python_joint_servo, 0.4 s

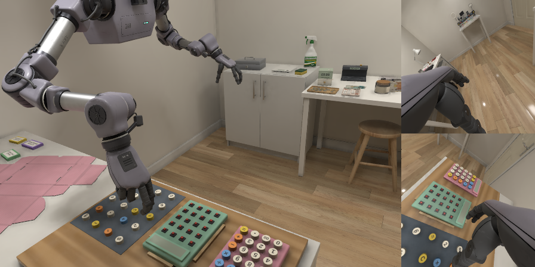R joints -9 54 98 44 -72 30, 387 -556 162, -33 11 -94, 87 -36 -35, 84, tips 15 -3 124, 25 96 126, 5 97 125, -11 40 66, -27 38 60. L joints -40 50 136 13 -55 42, 326 366 202, 0 0 -100, -100 0 0, 96, tips 15 12 123, 26 -105 124, 5 -106 125, -16 -106 122, -40 -102 103. Torso joints 692. Base. Camera 800 -1012 588, -39 82 -42, 91 40 -8
right.servo_j([-0.152, 0.947, 1.706, 0.772, -1.252, 0.524])
right.gripper.move(0.084)
right.move_thumb(0.015, -0.003, 0.124)
right.move_index(0.025, 0.096, 0.126)
right.move_middle(0.005, 0.097, 0.125)
right.move_ring(-0.011, 0.040, 0.066)
right.move_little(-0.027, 0.038, 0.060)
left.servo_j([-0.691, 0.877, 2.365, 0.222, -0.957, 0.735])
left.gripper.move(0.096)
left.move_thumb(0.015, 0.012, 0.123)
left.move_index(0.026, -0.105, 0.124)
left.move_middle(0.005, -0.106, 0.125)
left.move_ring(-0.016, -0.106, 0.122)
left.move_little(-0.040, -0.102, 0.103)
torso.move(0.692)
base.move(0.000, 0.000, 0.000)

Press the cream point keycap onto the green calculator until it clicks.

right.servo_j([-0.576, 0.984, 1.878, 0.413, -0.957, 1.099])
right.gripper.move(0.052)
right.move_thumb(0.015, 0.014, 0.124)
right.move_index(0.023, 0.080, 0.126)
right.move_middle(0.005, 0.080, 0.125)
left.servo_j([-0.692, 0.877, 2.365, 0.219, -0.956, 0.736])
